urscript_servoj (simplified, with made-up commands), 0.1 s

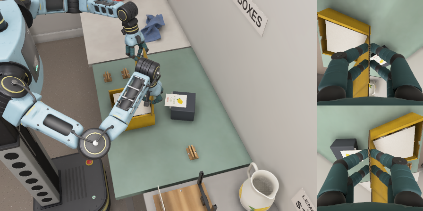R joints 54 35 -53 97 66 -91 -109, 517 -119 229, 11 24 -97, -92 39 -1, 0, tips 18 -8 130, 19 6 130, -19 8 130, -19 -6 131. L joints 60 39 -61 97 72 -86 -108, 517 128 230, 11 -24 -97, 92 38 1, 0, tips 19 5 131, 19 -9 131, -19 -8 131, -19 6 130. Torso joints 834. Base. Camera 349 -856 1107, 16 61 -78, 97 -26 0
right: servoj([0.9357, 0.6098, -0.9231, 1.6857, 1.1494, -1.5883, -1.8945])
right: rq_move(255)
right: set_thumb([0.018, -0.008, 0.130])
right: set_index([0.019, 0.006, 0.130])
right: set_middle([-0.019, 0.008, 0.130])
right: set_ring([-0.019, -0.006, 0.131])
left: servoj([1.0421, 0.6884, -1.0654, 1.6907, 1.2526, -1.4996, -1.8840])
left: rq_move(255)
left: set_thumb([0.019, 0.005, 0.131])
left: set_index([0.019, -0.009, 0.131])
left: set_middle([-0.019, -0.008, 0.131])
left: set_ring([-0.019, 0.006, 0.130])
set_torso([0.834])
set_base([0.000, 0.000, 0.0000])

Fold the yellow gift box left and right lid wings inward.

right: servoj([0.8813, 0.6126, -0.9210, 1.8275, 1.0116, -1.6054, -1.4451])
right: set_thumb([0.018, 0.002, 0.125])
right: set_index([0.019, -0.008, 0.123])
right: set_middle([-0.019, -0.007, 0.123])
right: set_ring([-0.019, 0.009, 0.123])
left: servoj([0.9994, 0.7015, -1.0657, 1.8328, 1.1158, -1.5102, -1.4118])
left: set_thumb([0.019, -0.006, 0.125])
left: set_index([0.019, 0.006, 0.123])
left: set_middle([-0.019, 0.008, 0.122])
left: set_ring([-0.019, -0.006, 0.124])
set_base([0.000, 0.000, 0.0002])
